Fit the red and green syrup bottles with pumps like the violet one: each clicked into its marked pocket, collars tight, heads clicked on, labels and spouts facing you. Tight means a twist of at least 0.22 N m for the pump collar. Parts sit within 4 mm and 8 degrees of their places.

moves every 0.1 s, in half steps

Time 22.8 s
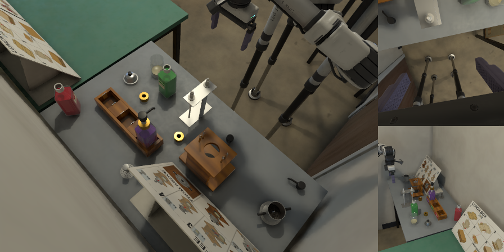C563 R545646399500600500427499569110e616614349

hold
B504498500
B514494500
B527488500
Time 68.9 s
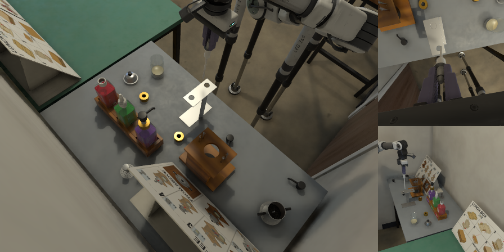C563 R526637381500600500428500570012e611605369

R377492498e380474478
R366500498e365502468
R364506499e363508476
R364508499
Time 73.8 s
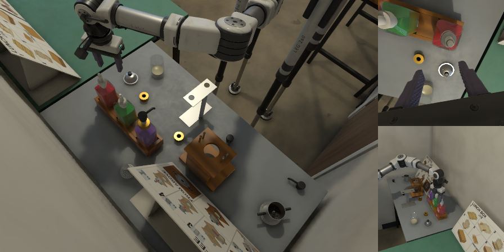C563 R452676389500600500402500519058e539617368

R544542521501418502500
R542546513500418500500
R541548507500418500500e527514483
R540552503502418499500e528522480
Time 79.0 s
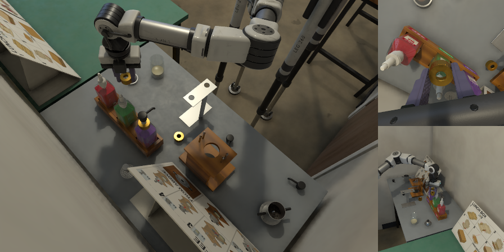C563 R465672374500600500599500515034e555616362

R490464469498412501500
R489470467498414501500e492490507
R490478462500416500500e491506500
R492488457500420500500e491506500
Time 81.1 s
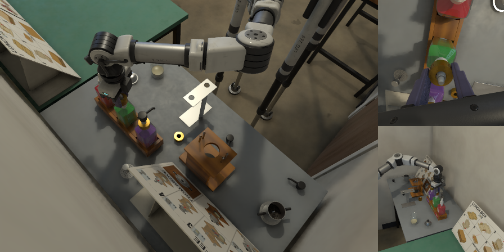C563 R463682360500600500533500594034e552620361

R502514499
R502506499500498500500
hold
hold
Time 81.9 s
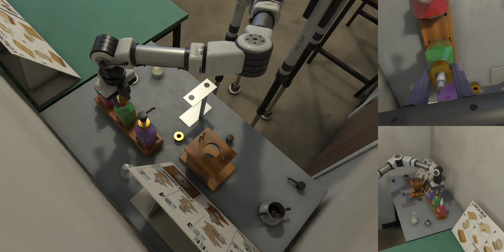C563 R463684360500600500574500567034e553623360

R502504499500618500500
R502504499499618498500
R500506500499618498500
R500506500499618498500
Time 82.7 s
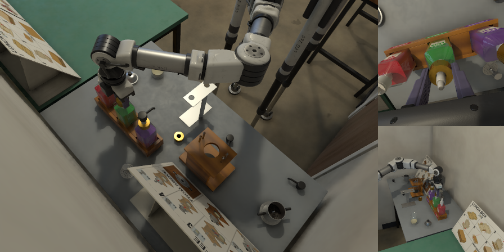C563 R463684360499600500560501420034e553630359

R502506499499618498500
R502506499499618498500
R502506499499618498500
R502508499499618498500
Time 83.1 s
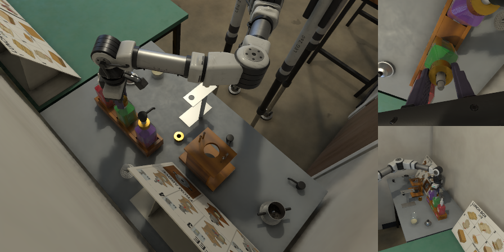C563 R463684360499600501482500402034e553632358

R502508499499618498500
R502508499499618498500
R501508497499618498500
R501508497499618498500
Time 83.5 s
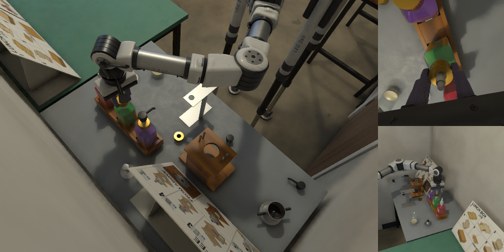C563 R463684360499600501415500447034e553634358

R502506499497618499500
R500506500497618499500
R499506498499618498500
R499506498499618498500
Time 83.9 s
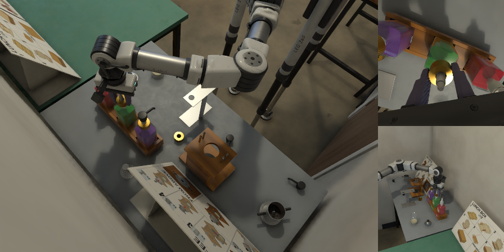C563 R463684360500600501404500527034e552635358

R502506499497618499500
R500506500499618498500
R499506498499618498500e497516499
R499506498499610498512
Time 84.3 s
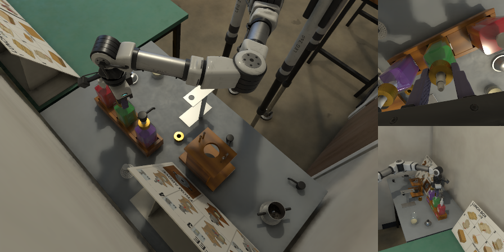C563 R463684360500600501455499589034e552637358

R500506500500572500500
R500506500
hold
hold
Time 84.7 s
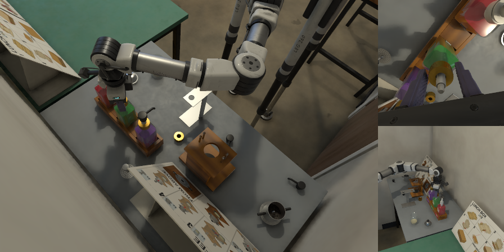C563 R463685360500600501484499599046e552638358

hold
R500500500498494501500
R500500500498458501500
R500498500500418500500
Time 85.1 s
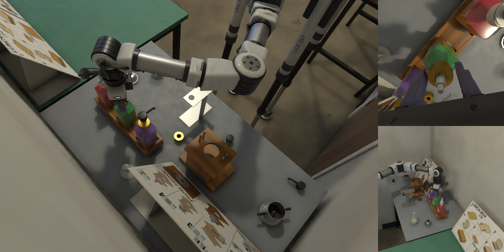C563 R463685360500600500473500596046e552638358

R500498500500394500500
R500498500500390500500
R500500500500390500500
R500500500501392502500
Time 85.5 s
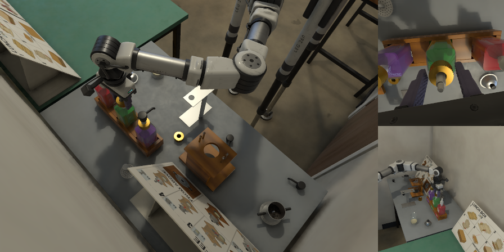C563 R463685360500600500414500551046e552636358

R500500500501392502500
R500498500500390500500
R500498500500390500500
R500498500498390501500
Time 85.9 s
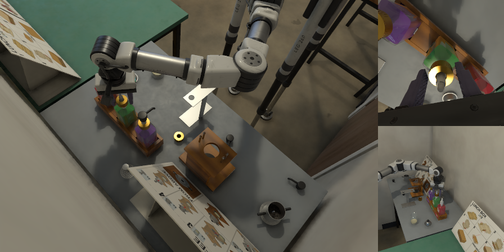C563 R463685360500600500403500476046e552634358

R500500500498390501500
R500500500500392500500
R500500500501392502500
R500498500501390502500e504498500
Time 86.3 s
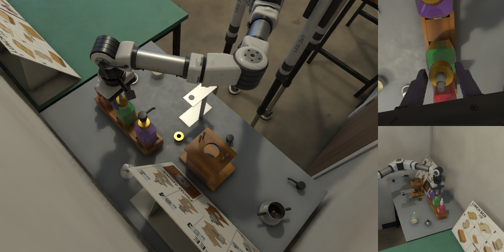C563 R463685360500600500447500415046e552632358

R500498500500390500500
R500498500500390500500
R500498500498390501500
R502500499498390501500
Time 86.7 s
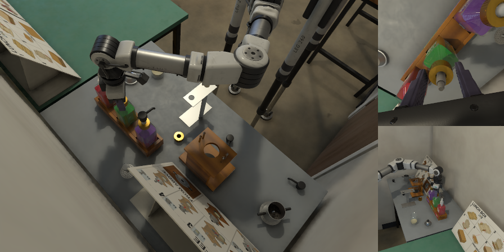C563 R463684360500600500523500403046e552631359

R500500500500392500500
R500500500500398500500
R500500500500434500500
hold
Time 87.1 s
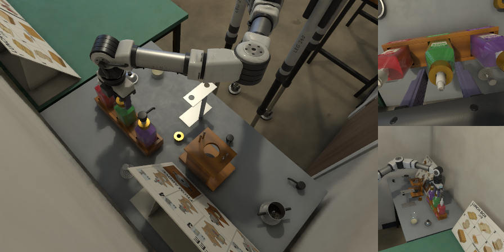C563 R463684360500600500578500438046e552629359

R500500500500496500500
R500500500500500500460
R500500500500500500460
R500500500500500500460
hold
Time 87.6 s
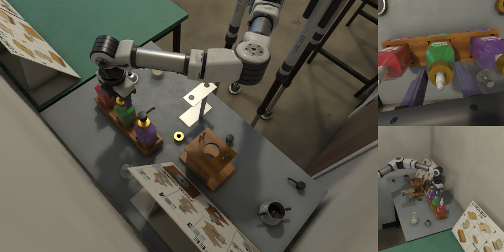C563 R463684360500600500579500439043e552629359

hold
R500500500500500500464
R500500500500508500500
R500502500500544500500
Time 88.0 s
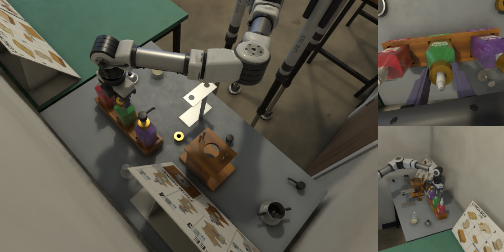C563 R463684360500600500576500435035e552629359

R500502500500584500500
R500502500500604500500
R500502500500608500500
R500502500500610500500
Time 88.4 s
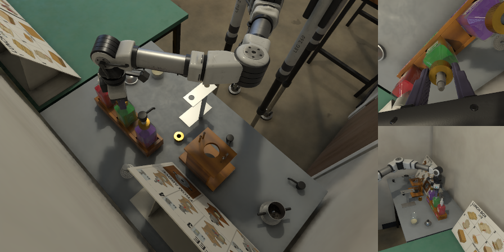C563 R463684360500600500514500401035e553630359

R500502500502610499500
R500502500502610499500
R500504500500610500500
R500504500500610500500
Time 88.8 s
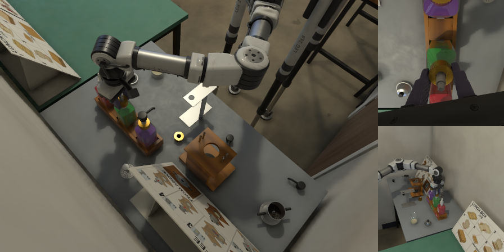C563 R463684360499600500440499420035e553632358

R500504500501610497500
R500504500501610497500
R500504500499610498500e499518498
R500504500499608498500
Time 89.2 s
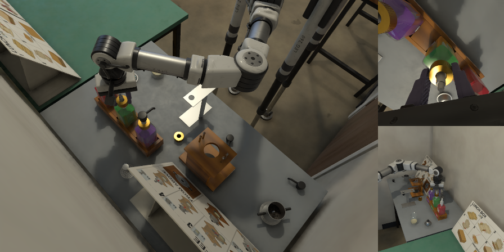C563 R463684360499600500401499486035e553635358

R500504500501608497500
R500504500501610497500
R501506502499610498500
R501506502499610498500
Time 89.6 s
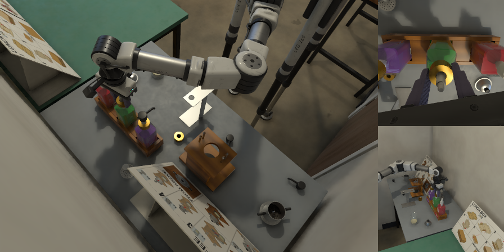C563 R463685360499600500419499559035e552636358

R500506500499610498500
R500506500498610497500
R500506500498602497500
R500506500499566498500
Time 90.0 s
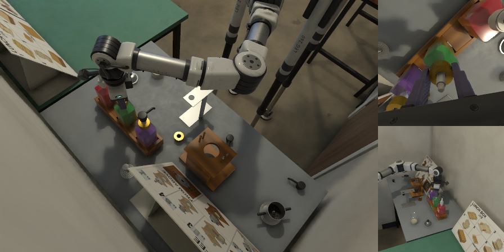C563 R463685360499600500480500598035e552637358

R502506499499526498500
hold
hold
R500506500499500498511
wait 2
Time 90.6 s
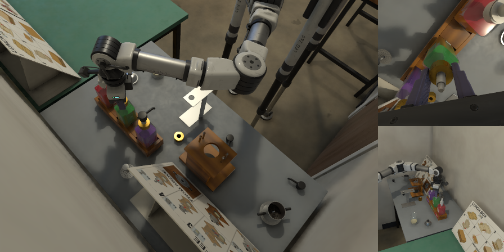C563 R463685360499600501485499599035e552637358

hold
hold
hold
R500498500500492500500
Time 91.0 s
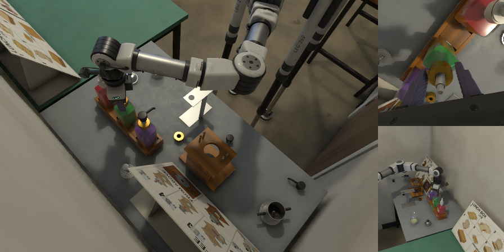C563 R463685360500600500485500599046e552638358

R500498500500456500500
R500500500500416500500
R500500500498394501500
R500500500498392501500
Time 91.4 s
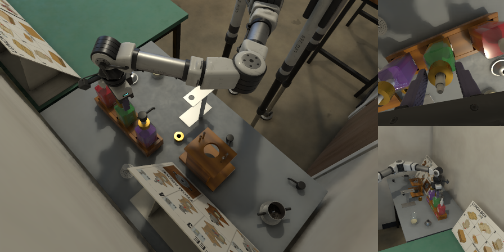C563 R463685360500600500433500574046e552636358

R500498500500392500500e500502500
R500498500501390502500
R500500500501390502500
R502500499500390500500
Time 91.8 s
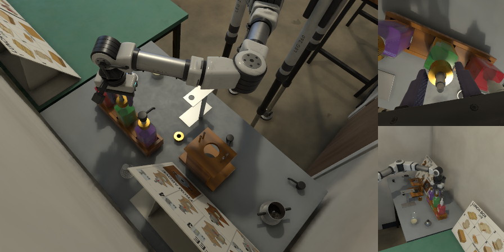C563 R463685360500600500400500505046e552636358

R500498500500390500500
R500498500500390500500
R500498500498392501500
R500500500498392501500
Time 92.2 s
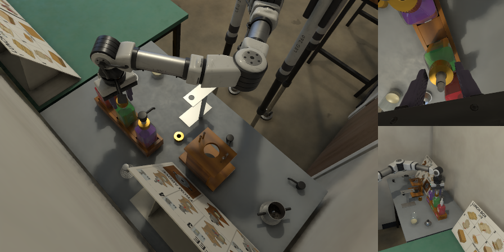C563 R463685360500600500425500434046e552634358

R500500500501390502500
R500500500501390502500
R502500499500390500500
R500500500498392501500
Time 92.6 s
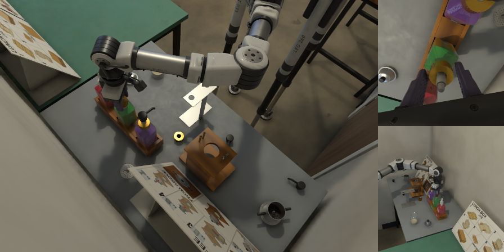C563 R463685360500600500494500400046e552632358

R500500500498392501500
R500500500500390500500
R500500500501390502500
R500500500499398503500
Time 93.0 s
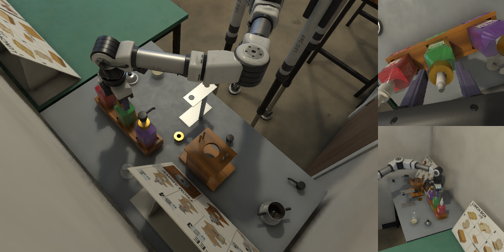C563 R463685360500600500565500424046e553630359

R500500500500434500500
R500500500500474500500
hold
R500500500500500500460
R500500500500500500460
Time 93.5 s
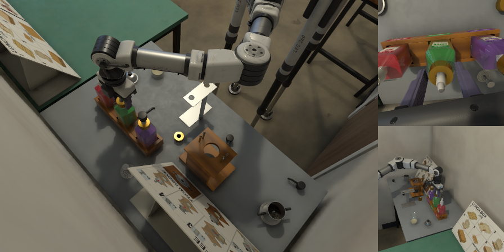C563 R463685360500600500579500439046e553629359

R500500500500500500460
hold
R500500500500500500465
hold
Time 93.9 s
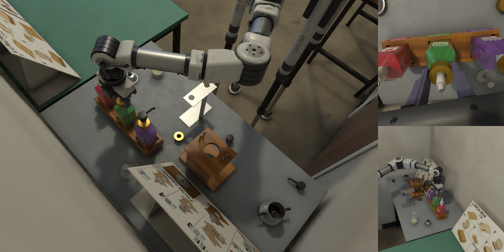C563 R463685360500600500579500439035e553629359

R500500500500508500500
R500500500500544500500
R500500500500584500500
R500500500500604500500
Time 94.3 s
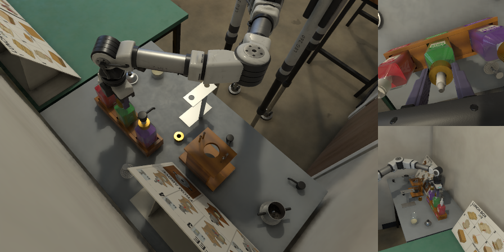C563 R463685360500600500558500419035e553630359

R500502500499608498500
R500502500501610497500e499520498
R500502500501610497500
R500502500500610500500
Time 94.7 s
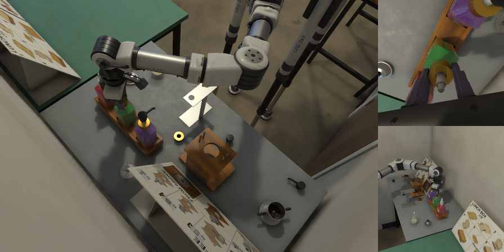C563 R463685360500600500484500401035e553633358

R500502500500610500500
R500502500499610498500
R500502500499608498500
R500502500501608497500
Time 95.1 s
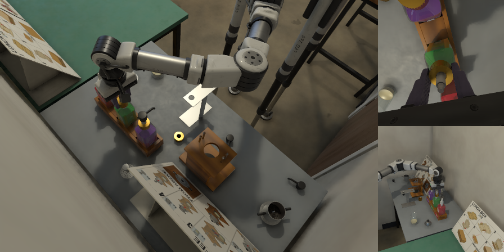C563 R463685360500600500420499441035e553634358

R500504500501610497500
R501504502501610497500
R501504502501610497500
R501504502501610497500
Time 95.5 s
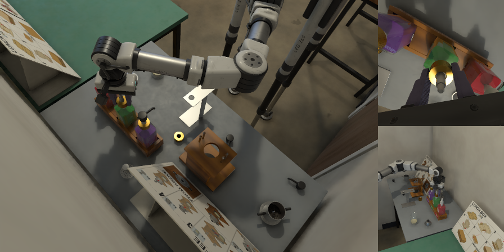C563 R463685360499600500401499514034e553636358

R501504502499610498500
R501504502499610498500
R501504502499610498500
R501506502499612498500
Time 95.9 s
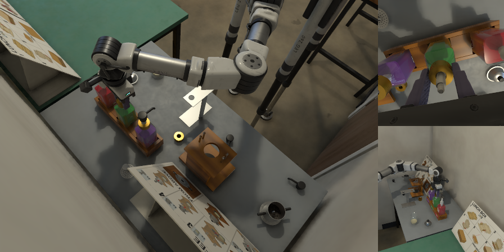C563 R463685360499600500439499579035e553637358

R500504500499606498500
R500504500499570498500
R500504500499530498500
hold
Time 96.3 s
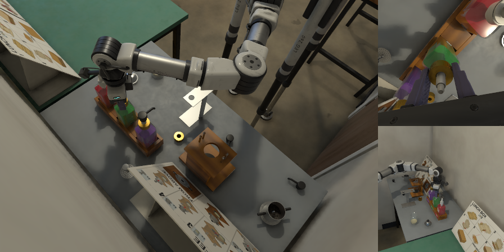C563 R463685360499600500483500599035e552637358

hold
R500504500499504498511
hold
hold
R500504500500502500500
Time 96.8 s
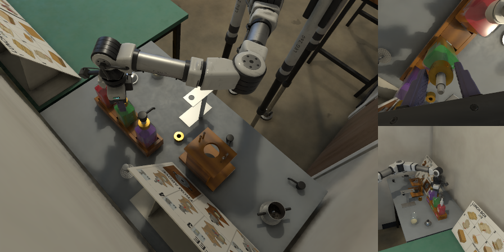C563 R463686360500600500484500599046e552637358

hold
R500498500
hold
hold
hold
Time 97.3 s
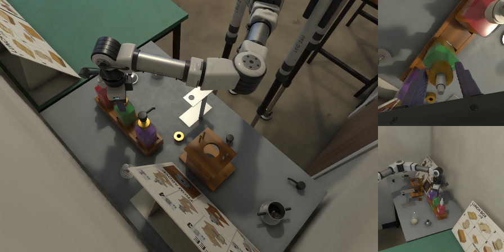C563 R463686360500600500485500599046e552637358

R500476500
R503452501500496500512
R509442504500484500500e505478502
R521450509500468500500
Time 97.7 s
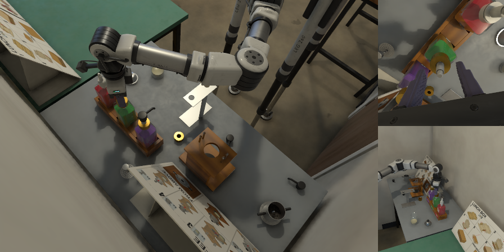C563 R464677361500600500478500597057e552634358

R537460513500446500500
R551468517500426500500
R556474519500414500500
R558482518500410500500
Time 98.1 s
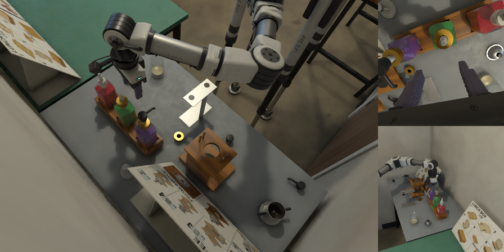C563 R474670364500600499431500573058e561629357

R556488514502410499500
R554490511503410501500
R554492506501410502500
R553494505500410500500
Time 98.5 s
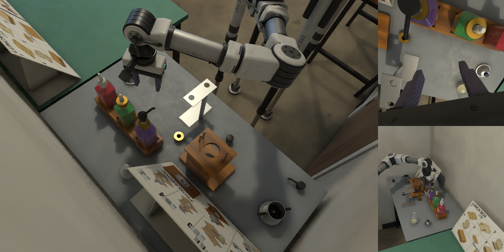C563 R486669366499600499401499517058e572626356

R551496501502410499500
R547500499502410499500
R546504492500410500500
R542506488500410500500
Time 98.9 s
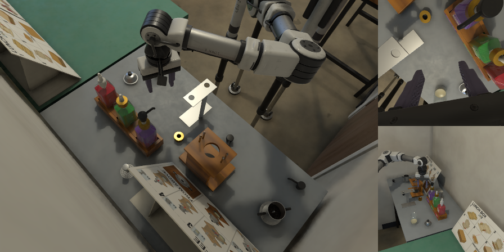C563 R495669366500600500411499454058e583621356

R540510485500410500500
R538514481500410500500
R534520474500410500500
R531524469500410500500
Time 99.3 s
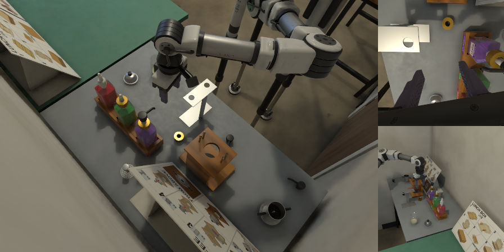C563 R503672361500600500456500410058e592618358

R527532466500410500500
R524538466500410500500
R522546462500412500500
R522552462500412500500
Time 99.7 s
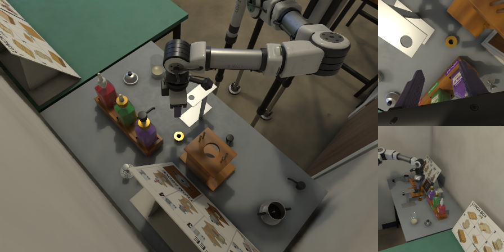C563 R508680354500600500519500402058e597617359

R519562464498412501500
R516574468498414501500
R510590474500420500500
R506598478500430500500
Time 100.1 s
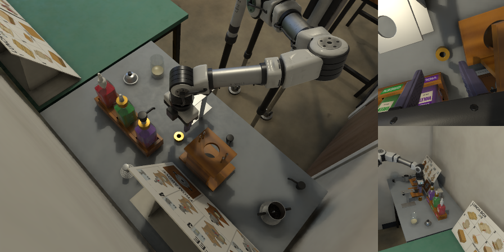C563 R511697347500600501571500429058e598620359

R499586487498450501500
R494564494498470501500
R495534498
hold
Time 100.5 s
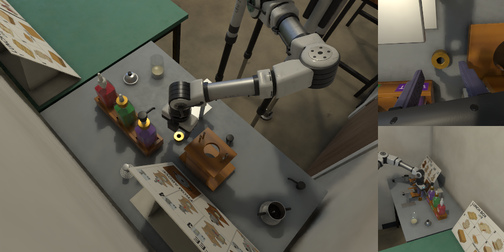C563 R510708346500600500583500444058e596626357

R500500500500500500500
hold
R500502500
R501518502
R499536503
